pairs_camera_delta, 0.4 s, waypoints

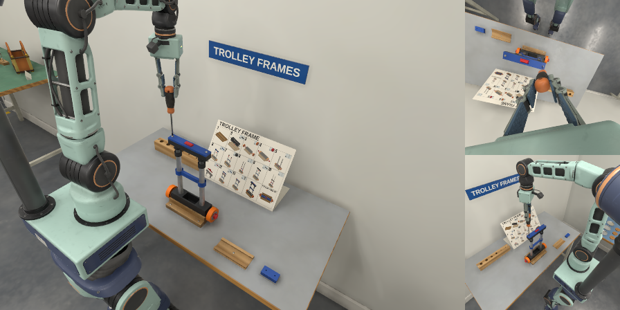R -219 -226 998, -6 80 60, -100 -8 1, 31. Base. Camera 974, 6 -80 -60

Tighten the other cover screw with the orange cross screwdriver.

position x=+0 y=-9 z=-5 rotation rx=+0.5 ry=-6.8 rz=-5.0 grip=-9 | base forward=+0 left=+0 turn_left=+0.0
